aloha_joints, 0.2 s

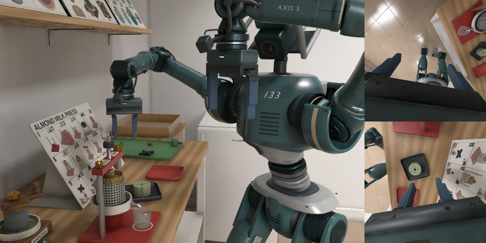R joints 136 54 -128 108 -66 83 155, 425 -275 209, 1 1 -100, 93 -36 0, 48. L joints 150 39 -118 101 135 -97 53, 375 181 362, 0 0 -100, 0 -100 0, 110. Torso joints 413. Base. Camera 843 736 491, -52 -83 -21, -85 53 0
[2.612, 0.679, -2.056, 1.755, 2.362, -1.686, 0.924, 1.00, 2.373, 0.943, -2.235, 1.883, -1.144, 1.457, 2.700, 0.44, 0.413, 0.000, 0.000, 0.000]

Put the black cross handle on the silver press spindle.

[2.613, 0.678, -2.056, 1.756, 2.361, -1.686, 0.925, 1.00, 2.339, 1.152, -2.185, 1.982, -1.262, 1.548, 2.717, 0.44, 0.413, 0.000, 0.000, 0.000]
